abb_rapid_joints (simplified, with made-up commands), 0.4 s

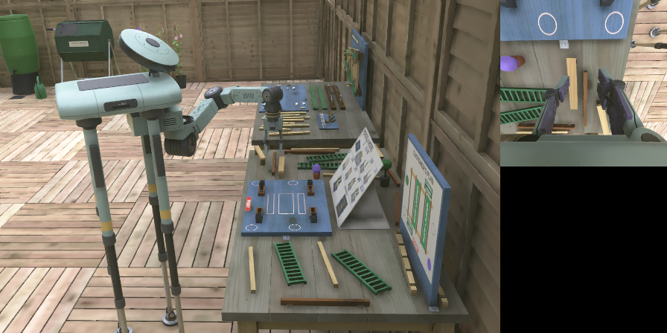R joints -50 105 72 115 68 99 47, 629 -73 147, 0 0 -100, -90 43 1, 49. Torso joints 616. Base. Camera -195 -2021 962, 31 86 -39, 93 -36 -4
MoveAbsJ [-50.4,105.5,71.8,114.7,67.8,99.5,47.0], v10, fine, tool0;
g_MoveTo 48.8;
Set_torso [616.5];
Set_base [0.0,0.0,0.0];

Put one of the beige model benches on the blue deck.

MoveAbsJ [-51.6,101.7,77.5,109.5,74.9,97.7,55.7], v200, fine, tool0;
